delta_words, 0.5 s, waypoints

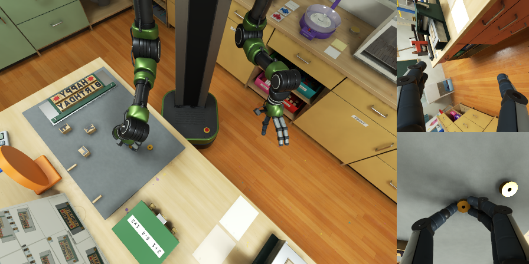R -219 845 301, 0 100 0, 93 0 -36, 17, tips 0 -18 145, 12 16 146, -12 16 146. L 382 693 305, 15 62 -77, -11 78 61, 126, tips 0 75 145, 12 -74 147, -12 -74 147. Base. Camera 869, 10 91 41, 99 -10 0

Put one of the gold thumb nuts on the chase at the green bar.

R left 1 up 26 near 1 tipaway 0 close 15t500505499i500496499m500496499 L right 0 tipaway 0i500500500m500500500 B500500500
